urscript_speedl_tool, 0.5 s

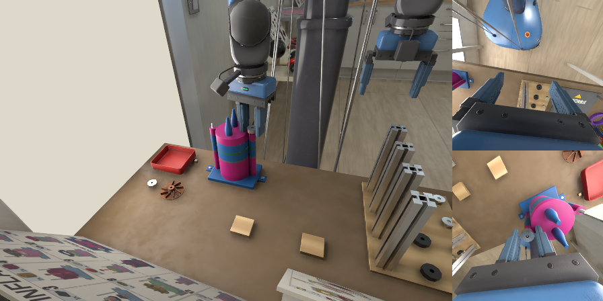R 38 297 479, 0 100 0, -81 0 59, 32. L 360 247 523, 0 100 0, 93 0 -36, 94. Base. Camera 462, -5 60 80, 100 8 0

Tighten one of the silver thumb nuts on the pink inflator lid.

speedl(in_tool([0.001, 0.001, 0.000, 0.00, 0.00, -0.06]), a=5) # right
rq_move(202) # right
speedl(in_tool([0.000, 0.000, 0.000, 0.00, 0.00, 0.00]), a=5) # left
rq_move(0) # left
set_base([0.000, 0.000, 0.000])
